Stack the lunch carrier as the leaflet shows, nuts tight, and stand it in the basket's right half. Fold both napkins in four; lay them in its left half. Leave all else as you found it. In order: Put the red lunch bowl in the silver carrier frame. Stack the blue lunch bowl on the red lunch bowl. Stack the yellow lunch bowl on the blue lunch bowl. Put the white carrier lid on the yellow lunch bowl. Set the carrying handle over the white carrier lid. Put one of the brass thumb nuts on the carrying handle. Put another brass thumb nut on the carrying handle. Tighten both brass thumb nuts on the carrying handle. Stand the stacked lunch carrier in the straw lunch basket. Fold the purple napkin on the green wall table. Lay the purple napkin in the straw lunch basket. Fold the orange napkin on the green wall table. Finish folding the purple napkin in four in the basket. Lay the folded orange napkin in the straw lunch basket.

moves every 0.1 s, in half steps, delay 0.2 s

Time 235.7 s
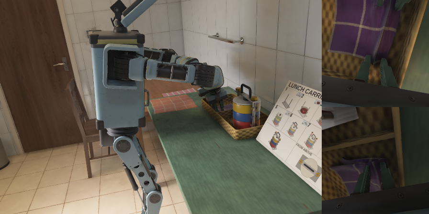C521 R568652596520597511404522481022e537574519 L562653623525595482404522481021e501580690

R499456496 L499452504
R498440498 L498436502
R496434501502500502523 L493432503500500500523
R487434506501500504500 L486436512500500502500
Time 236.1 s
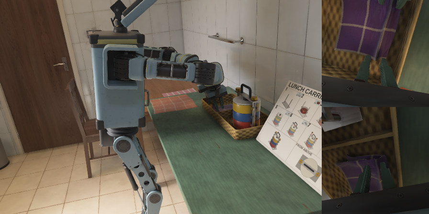C521 R568643595519598510404521481022e538569517 L562643624525595482404521481021e501575692

R466452511503500507500 L469454530499500506500
R432488522504500511500e500494498 L445484554499500508500
R409516528506500513500e499510506 L426510572498502510500
R400524533506500513500e498520510 L421516577498502510500
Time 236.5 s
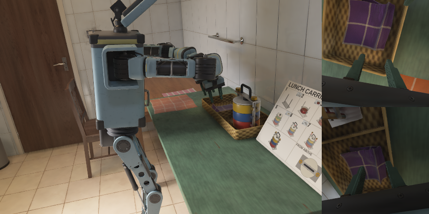C521 R560633597514598513403517482045e538565516 L555633630522596482404518481044e496570700

R400524531506500513500e498524514 L422516575498500510500
R398526529506500515500 L424518573498500510500
R402524529506500515500 L424516575499502508500e422490557
R409522528506500513500 L422516575498502510500e417486552
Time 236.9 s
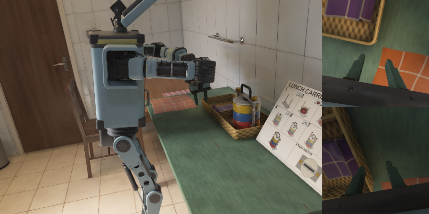C521 R537639604504598518402507482045e538570518 L538637647515597481402512481044e480570715

R421520524504500511500 L424514575497500510500e414488545
R445512516503498509500 L424514575498500510500
R466510509 L424518573498500510500
R487502504502500502500 L431514566499500508500
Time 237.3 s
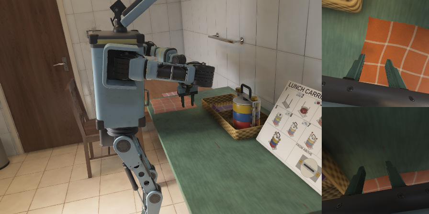C521 R520643609496598521402500482045e537576522 L520640664509597479402505482044e461567725

L443512556499502506500
L462508539499502504500
L479504521499500504500
L491502509
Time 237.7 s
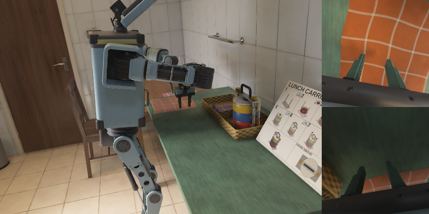C521 R518643609495598521402499482045e536576523 L508642676504597478401501483044e446565729

hold
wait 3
L502500500
L504498501
hold
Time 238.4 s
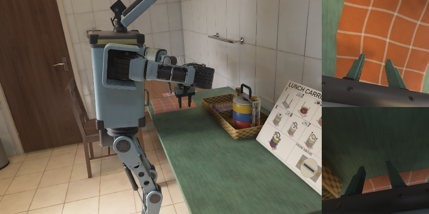C521 R518643609495598521402499482045e536576523 L507642677503598478402499483044e445565730

L500500500
hold
hold
B499502500
B497507500
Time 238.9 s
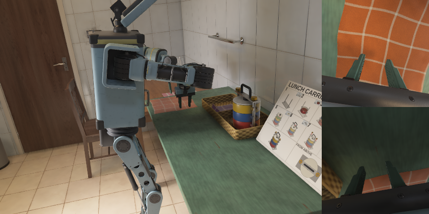C521 R519643609495598521402499482045e536576523 L507642677503598478402499483044e445565730

B495515500
B492522500
B489527499
B488530499
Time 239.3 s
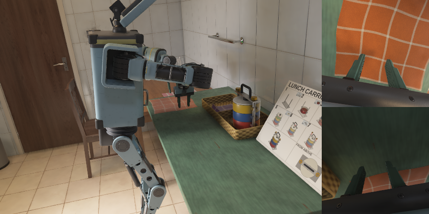C521 R516643614495598522402499482045e533576528 L504642682503598478402499483044e442565735

B488531500
B489528500
B491523500
B494516500
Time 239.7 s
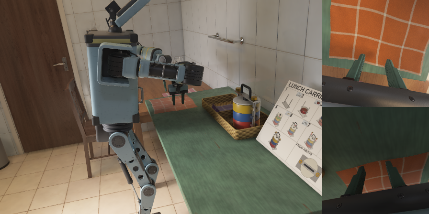C521 R508643627495598521402499482045e526576540 L496642694503597478402499483044e435565747

B497508500
hold
hold
hold
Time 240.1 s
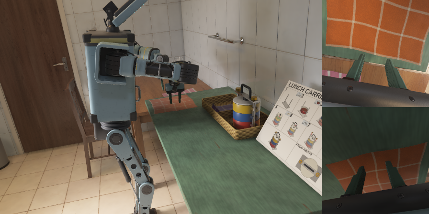C521 R505643631495598521402499482045e523576544 L494642698503597478402499483044e432565751

hold
hold
hold
hold
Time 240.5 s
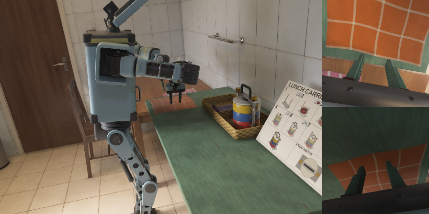C521 R506643631495598521402499482045e523576544 L494642698503598478402499483044e432565751

R499516506 L497516491
R498530514 L497534483
R495540517500498498500 L495544479
R498540516 L495546477500498500500
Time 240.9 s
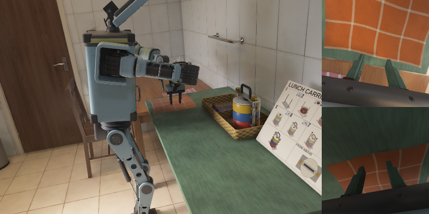C521 R505646632495598521402499482045e523578546 L494646696503598478401499483044e434566751

R498538510502500498500 L498542486
R499530504 L499532496
R500516500 L500518500
R500504500
